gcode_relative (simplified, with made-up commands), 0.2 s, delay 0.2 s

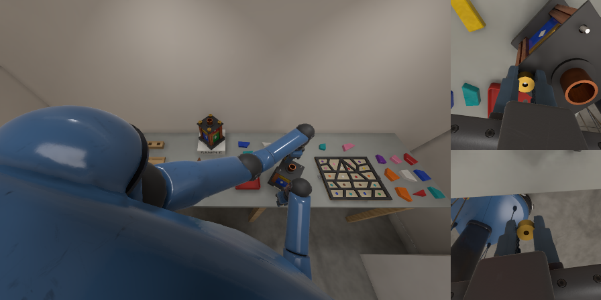R 409 -107 112, 0 0 -100, 61 -79 0, 21. L 632 -43 173, 0 0 -100, -87 -49 0, 20. Base. Camera 92 34 891, 48 29 -83, 51 -86 0

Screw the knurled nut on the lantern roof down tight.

T1 G91 G1 X0.0 Y0.0 Z0.0 A0.0 B0.0 C0.0 S0.4
T2 G91 G1 X0.5 Y-0.9 Z-0.1 A0.3 B0.3 C-22.4 S0.3
